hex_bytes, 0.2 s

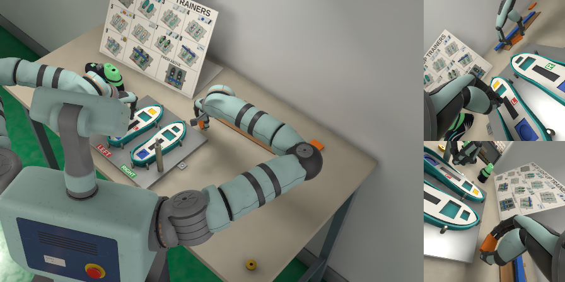R -21 1129 1013, 0 100 0, -38 0 93, 35, tips 13 15 104, 18 62 105, 3 63 105. L -241 1113 1020, 0 100 0, -69 0 -72, 0, tips 10 -39 102, 19 -40 105, 2 -42 106. Base. Camera 1195, 1 77 64, 100 -1 0

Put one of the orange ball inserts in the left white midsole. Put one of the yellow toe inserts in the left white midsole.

800800800800800800C05800800800800800800800800800800800800800800800FFB7FB7E77EE80780C808800800800800800800
